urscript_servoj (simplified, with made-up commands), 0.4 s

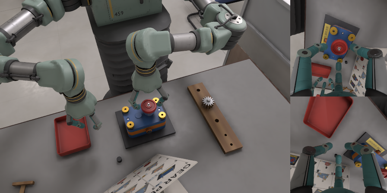R joints 89 52 -89 115 -127 110 111, 450 -256 129, 1 0 -100, -9 100 0, 37, tips 0 -27 147, 23 14 146, -23 13 147. L joints 85 6 -78 96 -140 128 93, 448 -46 159, 0 0 -100, 64 77 0, 66, tips 0 41 147, 36 -20 147, -36 -21 147. Torso joints 325. Base. Camera 864 -162 763, -57 15 -80, 31 95 -5
right: servoj([1.5525, 0.9092, -1.5492, 2.0002, -2.2104, 1.9227, 1.9458])
right: rq_move(188)
right: set_thumb([0.000, -0.027, 0.147])
right: set_index([0.023, 0.014, 0.146])
right: set_middle([-0.023, 0.013, 0.147])
left: servoj([1.4769, 0.1084, -1.3555, 1.6700, -2.4484, 2.2321, 1.6175])
left: rq_move(136)
left: set_thumb([0.000, 0.041, 0.147])
left: set_index([0.036, -0.020, 0.147])
left: set_middle([-0.036, -0.021, 0.147])
set_torso([0.325])
set_base([0.000, 0.000, 0.0000])

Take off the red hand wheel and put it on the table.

right: set_index([0.023, 0.013, 0.147])
right: set_middle([-0.023, 0.014, 0.147])
left: servoj([1.4261, 0.1156, -1.3788, 1.6708, -2.4758, 2.1914, 1.6295])
left: rq_move(135)
left: set_thumb([0.000, 0.041, 0.146])
left: set_index([0.036, -0.021, 0.147])
